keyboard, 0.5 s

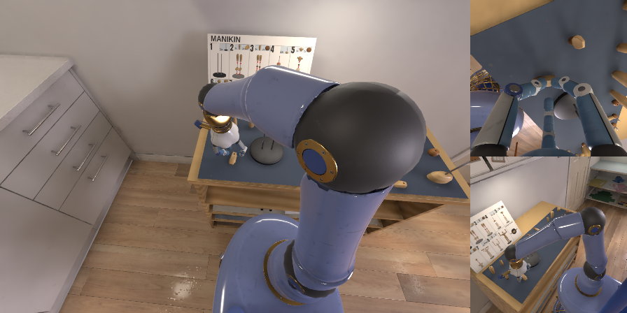R -20 524 392, 11 98 15, 80 -18 57, 24, tips 0 -12 147, 11 7 148, -31 18 147. Base. Camera 582, 0 82 57, 100 0 0

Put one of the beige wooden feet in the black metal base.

> f30 w1 q1 x1
